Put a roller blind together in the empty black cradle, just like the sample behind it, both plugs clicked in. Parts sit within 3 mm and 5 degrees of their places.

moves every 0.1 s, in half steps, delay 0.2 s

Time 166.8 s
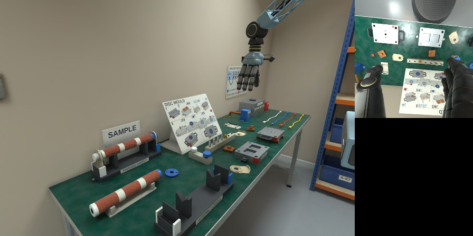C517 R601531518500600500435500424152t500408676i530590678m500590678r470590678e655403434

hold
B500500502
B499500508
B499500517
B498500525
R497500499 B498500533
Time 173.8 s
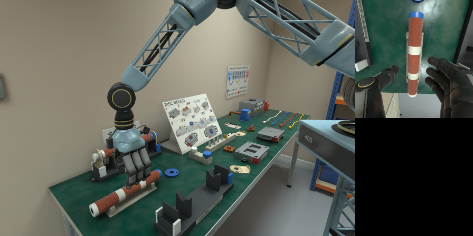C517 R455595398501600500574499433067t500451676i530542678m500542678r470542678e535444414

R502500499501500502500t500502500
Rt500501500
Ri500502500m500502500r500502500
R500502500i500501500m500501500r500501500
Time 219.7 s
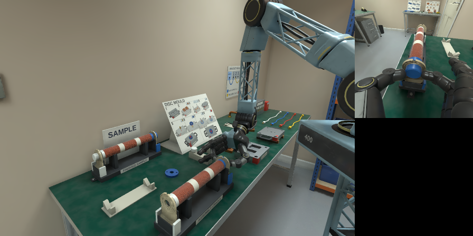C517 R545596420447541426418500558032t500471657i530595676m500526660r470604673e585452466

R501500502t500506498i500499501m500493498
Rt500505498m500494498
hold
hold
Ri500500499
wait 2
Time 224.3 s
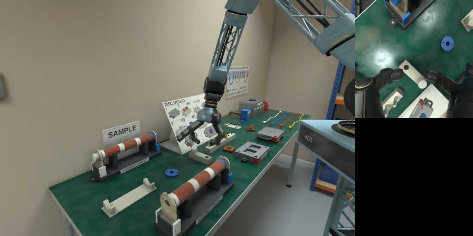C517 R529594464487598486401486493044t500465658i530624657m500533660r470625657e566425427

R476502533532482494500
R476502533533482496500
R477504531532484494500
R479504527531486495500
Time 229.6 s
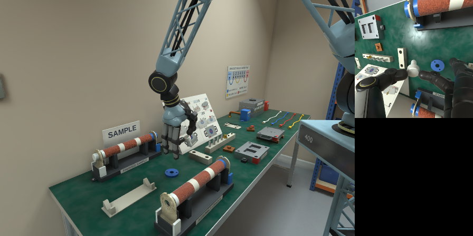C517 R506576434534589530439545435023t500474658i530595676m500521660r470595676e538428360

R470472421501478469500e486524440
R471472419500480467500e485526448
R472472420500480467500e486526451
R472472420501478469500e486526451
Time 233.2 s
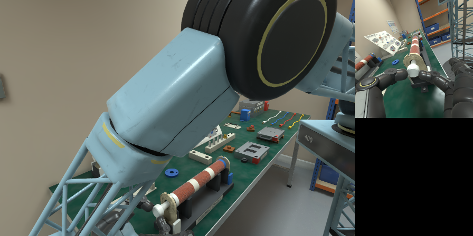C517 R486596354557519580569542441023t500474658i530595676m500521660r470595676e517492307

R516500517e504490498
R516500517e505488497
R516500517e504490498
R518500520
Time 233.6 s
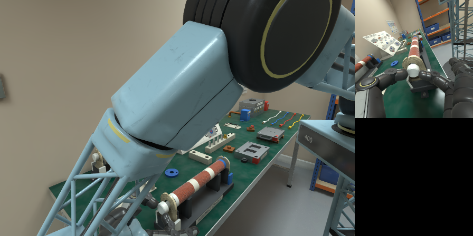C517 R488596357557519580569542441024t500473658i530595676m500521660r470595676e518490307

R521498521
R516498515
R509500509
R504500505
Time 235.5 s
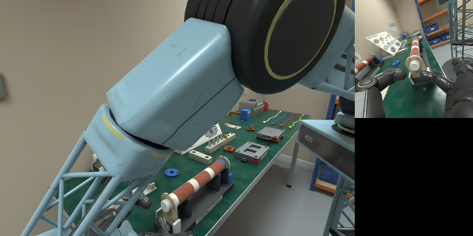C517 R482590350557519580569542441034t500469658i530609669m500527661r470608670e519489306

R487432482t500488514m500509511
R491452489t500488514i500505496m500511515r500505496
R496474495t500489509i500503497m500511510
Rr500502499
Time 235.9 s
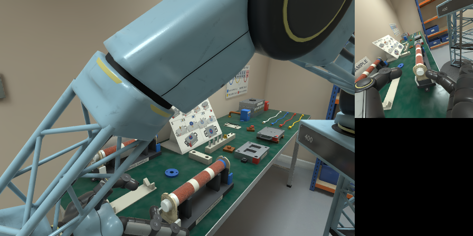C517 R478573345557520580569542441066t500453672i530619662m500543673r470623658e521481306

R501498502t500497501i500505496
hold
Rt500501499
Ri500505496r500501499
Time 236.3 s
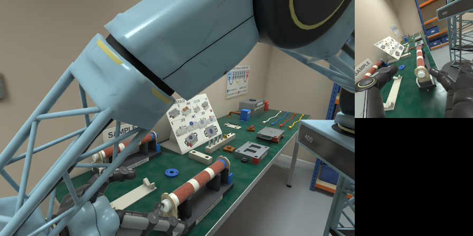C517 R478572344557519580569542441081t500446677i530620662m500550678r470624657e522480306

hold
Ri500502498r500502498
hold
hold
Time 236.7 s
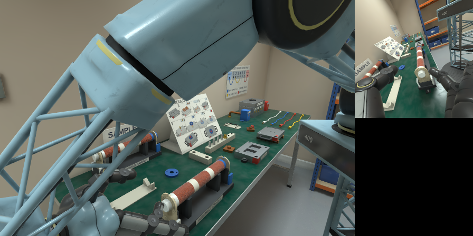C517 R478572345557519580569542441080t500447676i530625657m500550678r470623659e522480306

hold
hold
hold
hold
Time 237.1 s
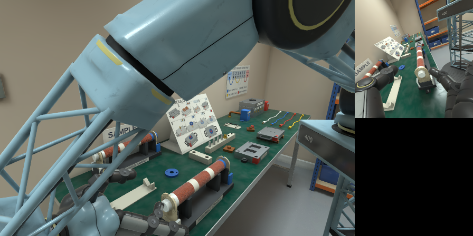C517 R478572345557519580569542441079t500447676i530625657m500550678r470623659e522480306

hold
hold
hold
hold
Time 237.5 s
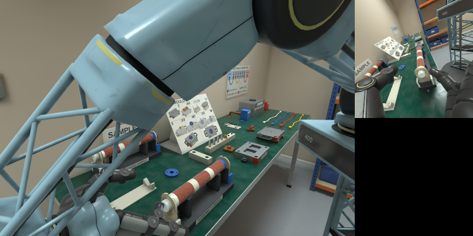C517 R478572345557519580569542441079t500447676i530625657m500550678r470623659e522480306

done
